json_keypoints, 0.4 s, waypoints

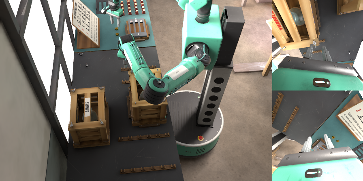R 604 -167 270, 0 0 -100, 89 -46 0, 44. L 463 226 266, -1 -9 -100, 99 -15 1, 32. Base. Camera 273 1384 1472, 8 -63 -77, -99 -11 -2
{"right": {"points": [604.2, -166.5, 390.3, 575.6, -151.8, 270.3, 632.5, -181.3, 270.2]}, "left": {"points": [463.6, 235.9, 385.2, 488.2, 221.7, 265.8, 437.0, 229.6, 265.5]}, "base": [0.0, 0.0, 0.000]}

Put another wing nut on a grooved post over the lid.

{"right": {"points": [604.3, -166.6, 390.2, 575.6, -151.8, 270.3, 632.5, -181.3, 270.2]}, "left": {"points": [573.0, 176.5, 317.8, 600.2, 150.9, 200.9, 548.4, 150.6, 200.4]}, "base": [-0.2, 0.1, 0.000]}
